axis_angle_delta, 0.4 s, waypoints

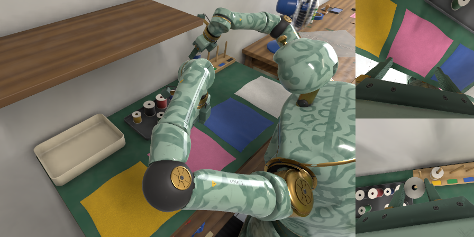R 663 -233 974, 54 -9 -84, -16 -99 0, 47. L 453 165 949, 0 0 -100, 0 -100 0, 110. Base. Camera 229 608 1480, 38 -61 -69, -85 -53 0

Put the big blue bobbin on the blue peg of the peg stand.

right position: -0.4 -16.7 -0.3; rotation: -0.02 0.03 -1.00 12.8; gripper: 4.4
left position: 0.0 0.0 0.0; rotation: 0.62 -0.79 0.05 0.1
base: 0.0 0.0 0.0
